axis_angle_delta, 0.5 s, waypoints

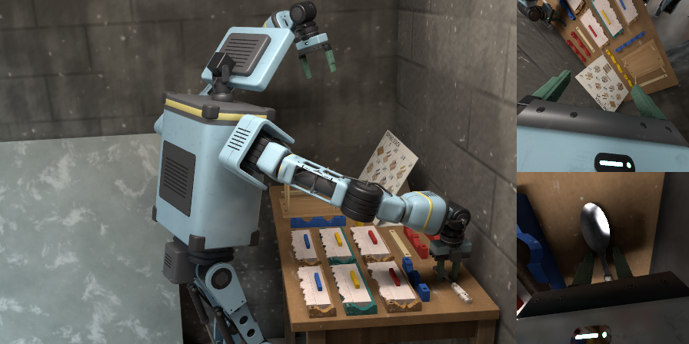R 433 -619 13, 2 5 -100, 91 -42 -1, 35. L 383 -82 589, 14 -25 -96, -13 96 -26, 110. Base. Camera -819 -1577 877, 50 81 -32, 84 -54 -5

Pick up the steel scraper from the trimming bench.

right position: 0.0 0.0 0.0; gripper: 0.0
left position: 0.0 0.0 0.0
